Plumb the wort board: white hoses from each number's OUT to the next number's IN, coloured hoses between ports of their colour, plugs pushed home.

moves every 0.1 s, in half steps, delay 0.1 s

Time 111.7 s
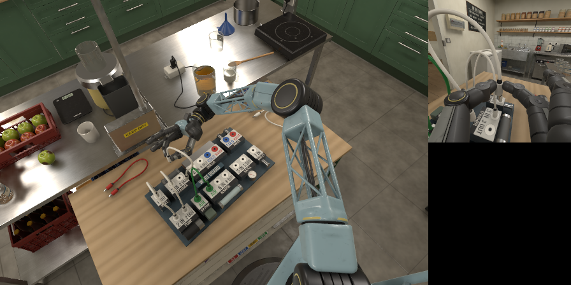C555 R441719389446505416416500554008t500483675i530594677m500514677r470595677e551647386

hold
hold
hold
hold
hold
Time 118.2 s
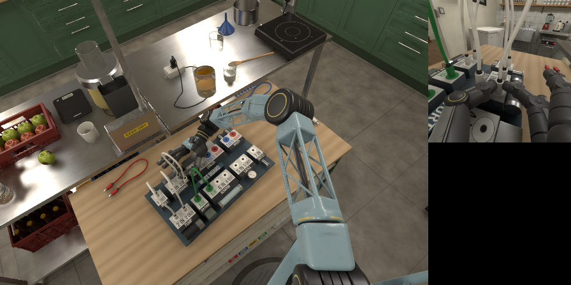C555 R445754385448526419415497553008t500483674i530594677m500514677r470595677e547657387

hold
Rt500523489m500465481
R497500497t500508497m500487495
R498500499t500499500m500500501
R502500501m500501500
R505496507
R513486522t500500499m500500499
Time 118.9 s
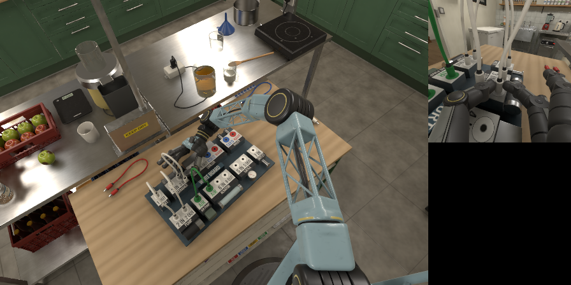C555 R445754386448526419415497553012t500481675i530594677m500516678r470595677e547657387

R524478533500502500500t500498499m500502499
R536474517502512501500t500493500i500510495m500508500r500510495
R543470486503524503500t500492501i500517491m500509501r500517491
R549466463503532503500i500519489r500517490
R548466459503532503500t500495501i500516489m500504501r500515490
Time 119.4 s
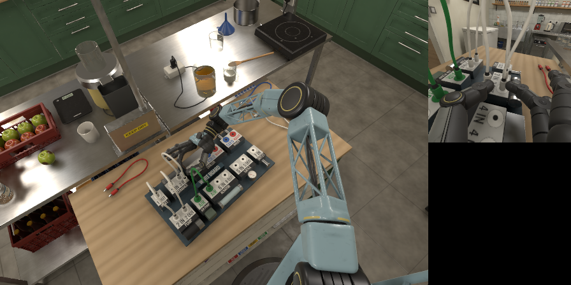C555 R454747387437526427424496565026t500475675i530609669m500524677r470609669e562647385

R528478466502524501500t500497501i500513490r500511492
R508490475502514501500i500511491r500511491e552484488
R496498486r500508493
R497500495500502500500
Rr500505496
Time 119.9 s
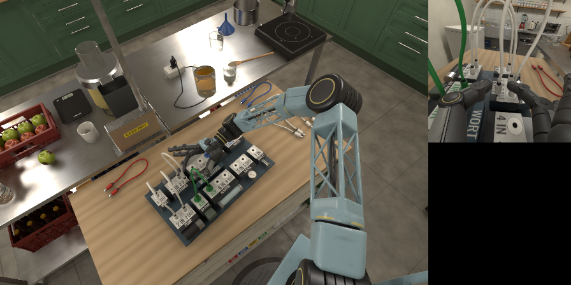C555 R457744382428526436432494573030t500472676i530623658m500525678r470621660e575642382

Ri500501499
R498500499t500501500m500499500r500503497
R491502492t500504500m500495500
R483506486502500501500
R480506483t500504500m500495500
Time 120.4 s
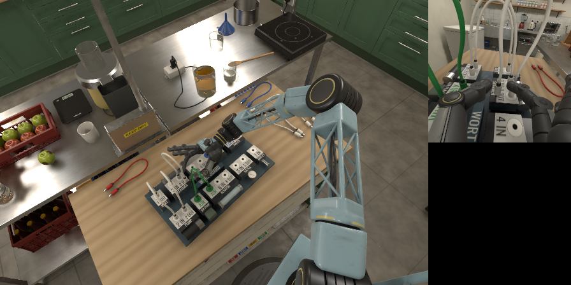C555 R455744380428526436433494574024t500474676i530624657m500522678r470624657e574642383

R484504484t500504500m500495500
R492502491t500504500m500495500
Rt500504500m500495500
R500500500t500504500m500495500
Rt500504500m500495500
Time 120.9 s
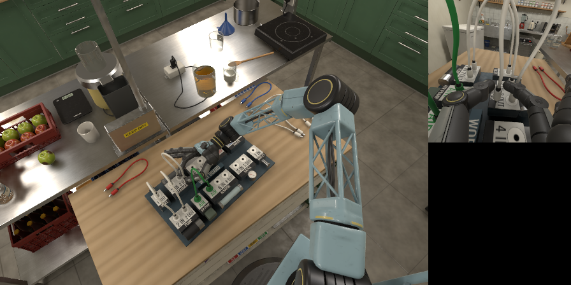C555 R453745379428526436433494574012t500480675i530624657m500515678r470625657e573643383

Rt500504500m500495500
Rt500504500m500495500
Rt500504500m500495500
Rt500499500m500498500
Rt500510496i500497503m500484493r500497503
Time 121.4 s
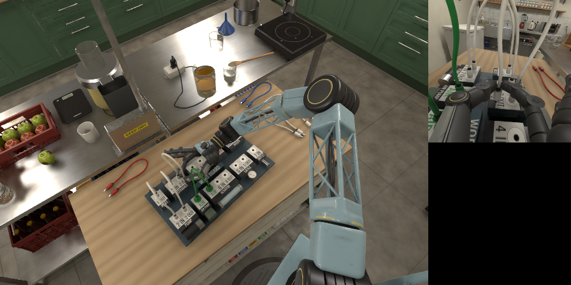C555 R453745378428526436433494574006t500482676i530624657m500512679r470625657e573643383

Rt500519492i500493506m500471485r500493506
R500494506500498500500t500526487i500493506m500463477
R504486514i500492506m500463477r500492506
R510484535498498499500t500526487i500492506m500462476r500492506
R516488555497498497500t500526487i500492506m500461476r500492506
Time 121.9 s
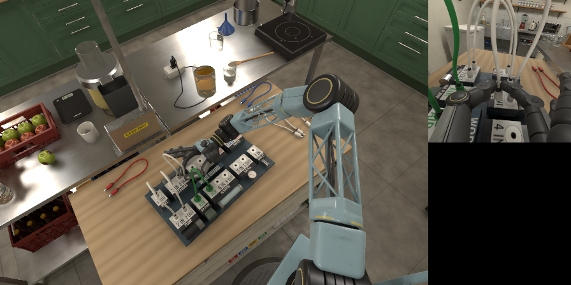C555 R453743380428526435432494573003t500484675i530616664m500510678r470617664e573642383

R519490571497498497500t500527487i500492505m500460475r500492505
R517490569497500497500t500527486i500492505m500460474r500492505
R514496551497502497500t500529485i500492505m500457472r500492505
R510504532498502496500t500532482i500492505m500454467r500492505
Ri500492504m500453467r500492504
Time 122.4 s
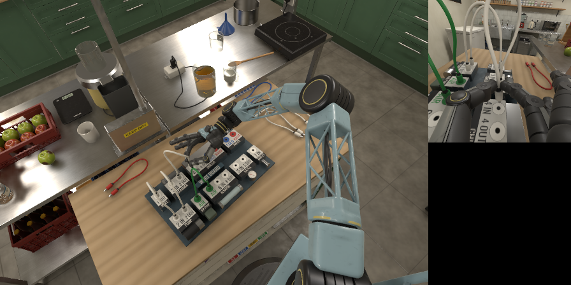C555 R458742396429527435432498573003t500484675i530603672m500510678r470603672e570644384

R500502503r500495502
Rr500497501
R500500500i500496501r500496502
Ri500497501
R504506498
R508510496
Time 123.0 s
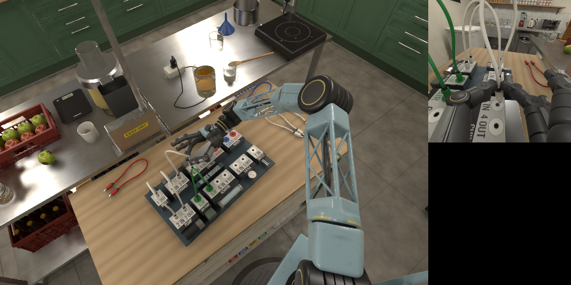C555 R458742397429527435432498573002t500484675i530595676m500510678r470595676e570644384

R507512495
R503512497
R500512497
R498510499
R497508503498502499500
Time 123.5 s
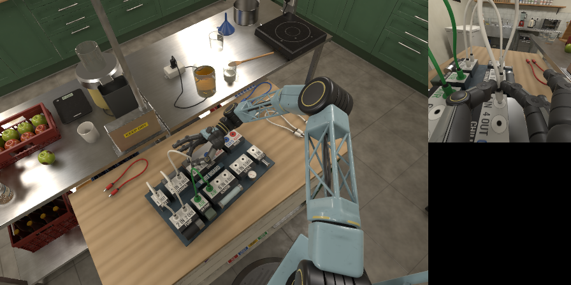C555 R459745396429527435432498573002t500484675i530595676m500510678r470595677e570646384

R495506506496502499500
R494506508494500498500
R494508508
R496514505497500497500
R499522502
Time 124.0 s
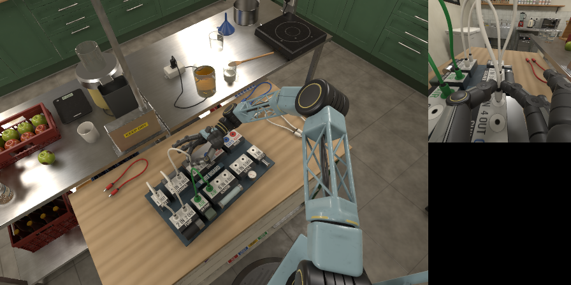C555 R458746397429526434432501573003t500484675i530595676m500510678r470595677e568649385

R500528500
R500530500
R500534500
R499532502
R500532500
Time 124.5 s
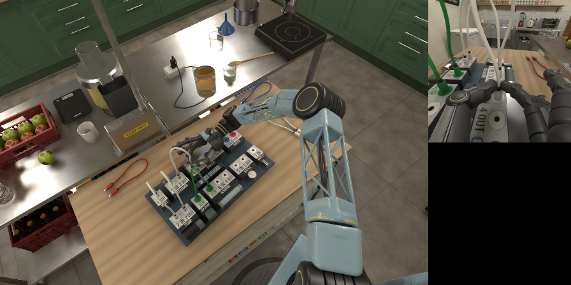C555 R458750397429525434432502573003t500484675i530595676m500510678r470595677e567652385

R499528502
R499520502
R499510502
R499500502
R499494502
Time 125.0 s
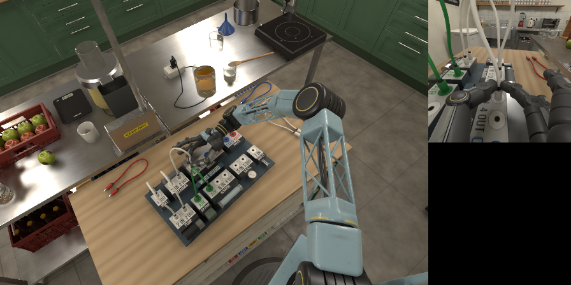C555 R458749397429525434432502573003t500484675i530595676m500510678r470595677e567651385

R500494500
R500494500
hold
hold
R499500502t500531483m500454468
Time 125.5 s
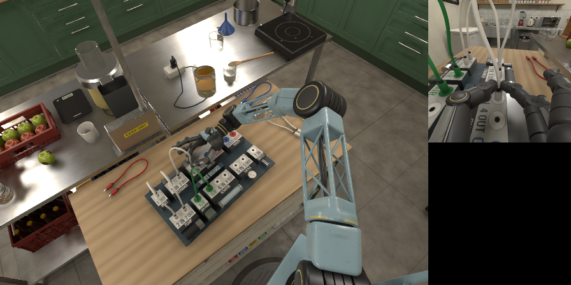C555 R458749397429526434432502573002t500484675i530595676m500510678r470595677e567650385

R499504502t500522489i500508497m500466479r500508496
R502502501t500505497i500520489m500491494r500520488
R505502504t500492500i500523487m500511500r500521487
R511500509t500490500i500518488m500514500r500516490
R519496518t500489501i500514489m500516501r500513490
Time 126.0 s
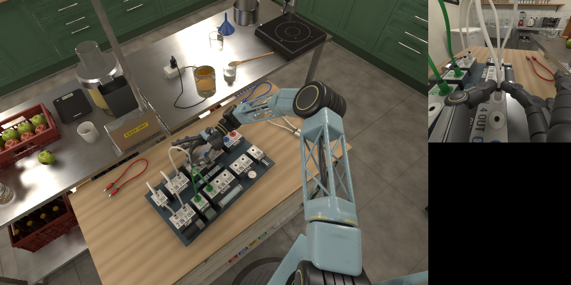C555 R459749398429526434432502574014t500479675i530617664m500516677r470615665e568650385

R532490530t500494501m500509501r500510492
R548486543501500498500m500502500
R568478559506508492500t500501500
R583472569512516486500t500501500
R597468568518528479500m500499500
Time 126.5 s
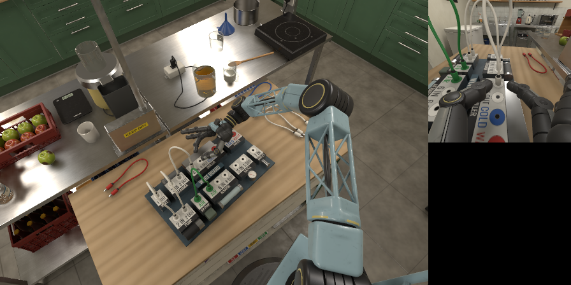C555 R473745411427532439437502577027t500474676i530625657m500524678r470624657e574644383

R602472562522536471500
R608480554521540468500
R611488549517542470500
R613498545513542472500
R616500545510542472500
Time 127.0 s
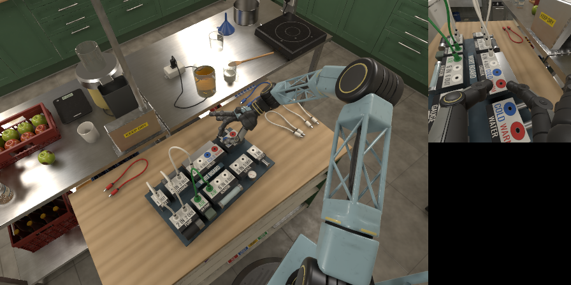C555 R498741424423556469464502593026t500474676i530625657m500524678r470625657e588622374

R616502542508542472500
R614504541505542473500
R614506541503542474500
R614508541502542473500
R614508541499542470500
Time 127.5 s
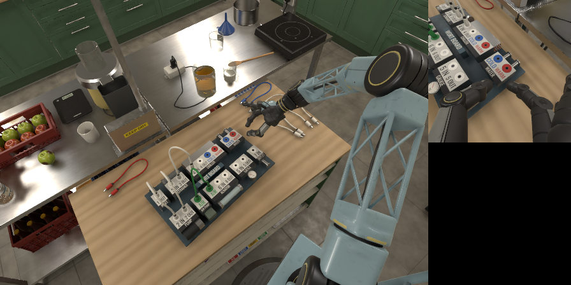C555 R528742436433574500501501600026t500474676i530625657m500524678r470625657e596605363

R613508540497542469500
R612508541494542466500
R613508543491544467500
R610508546487544466500
R610510546486544464500
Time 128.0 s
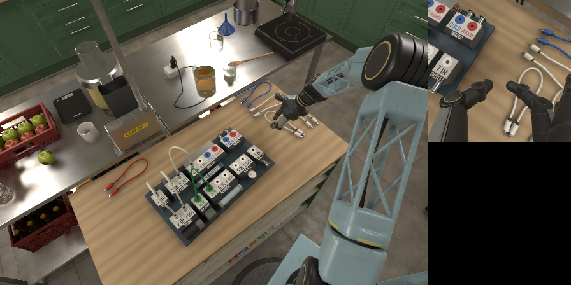C555 R562745448461591517543502590026t500474676i530625657m500524678r470625657e585594360

R611508549481544463500
R611508549479544466500
R612510550476542467500
R614514548473540470500
R606518547473538473500
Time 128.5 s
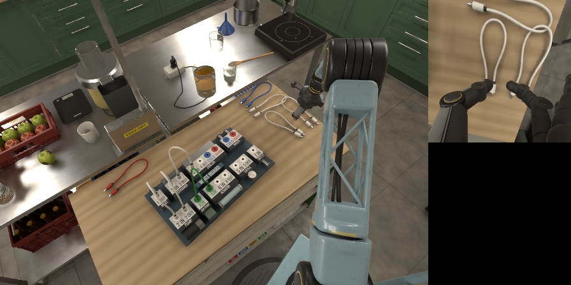C555 R589747458489599509571501570026t500474676i530625657m500524678r470625657e568599368

R596526541475536477500
R572534532481526482500
R549540520486518488500
R524542509
R509540502498502496500
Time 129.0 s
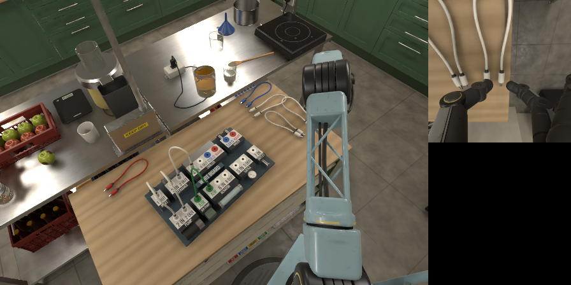C555 R609755466503600492586501550026t500474676i530625657m500524678r470625657e565627381

R500524500
hold
R498500499
hold
R500502500t500502500m500499500
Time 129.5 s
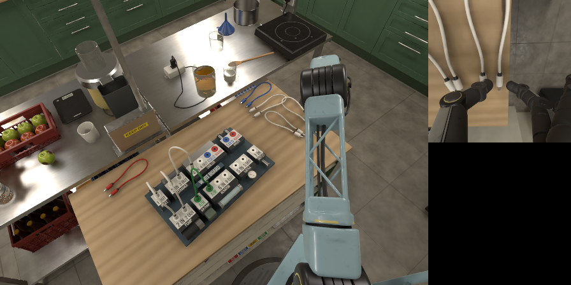C555 R609759466505600492586500551026t500474676i530625657m500524678r470625657e564629381

R500510500t500504500m500496500
R500520500500498500500t500508498i500497502m500489497r500498502
R500524500502496501500t500501500i500499500m500499500r500500499
R500520500t500501500i500501500m500499500r500500499
R501516498t500510497i500498502m500487495r500497503
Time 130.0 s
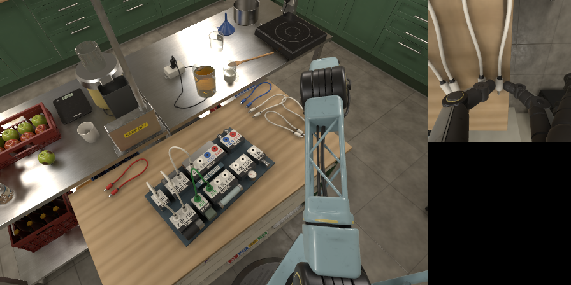C555 R609763466504600493585500552017t500479675i530623658m500519677r470623658e565631382

R501516498t500500501i500502499m500501501r500501499
R500516500t500505499i500498502m500494498r500498502
R500516500t500495502i500502499m500508504r500501499
Rt500495501r500503497
Rt500495502m500506503r500503497
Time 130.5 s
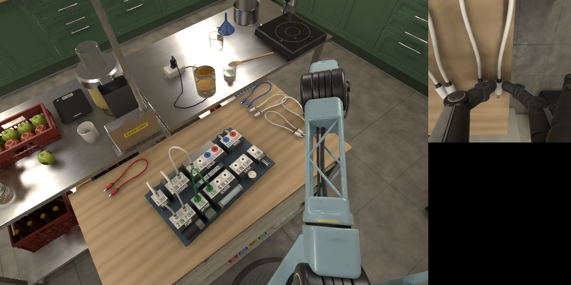C555 R609766466504600493585500552012t500481675i530624657m500516677r470620661e565633382

Rt500496501m500504501r500505496
hold
Rt500497501i500502498r500505496
R500504497t500500501m500500501
Rt500504500m500496500
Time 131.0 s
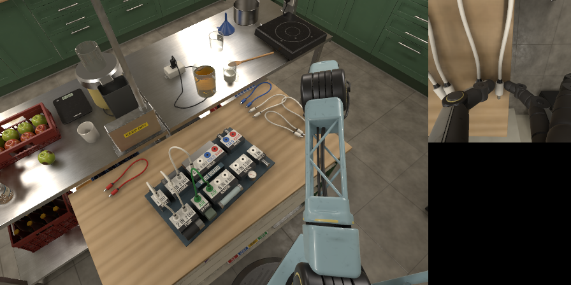C555 R609766466504600493585500552017t500478676i530623659m500519678r470624658e566634382

R501506496i500502498m500495500
Rt500505500m500494500
Rt500501500m500498500
R500506497t500512495i500500499m500481491r500498502
R500504497t500524488i500497503m500464479r500494505
